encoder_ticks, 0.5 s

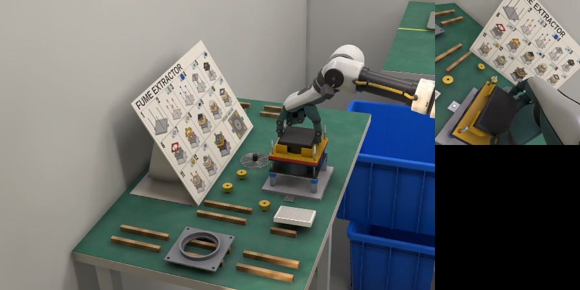R joints 14 45 83 47 -62 -5, 494 -516 136, 0 -1 -100, 100 -1 0, 55, tips 15 -1 125, 15 93 125, 6 45 63, -10 43 55, -22 42 51. Torso joints 438. Base. Camera 164 781 893, 34 -80 -50, -93 -36 -6
2203,2563,2996,2580,1346,1990,55,15,-1,125,15,93,125,6,45,63,-10,43,55,-22,42,51,438,0,0,2048

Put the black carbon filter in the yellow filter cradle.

2204,2545,2968,2572,1366,1969,40,15,11,126,15,81,126,6,45,63,-10,44,55,-22,42,51,438,0,0,2048
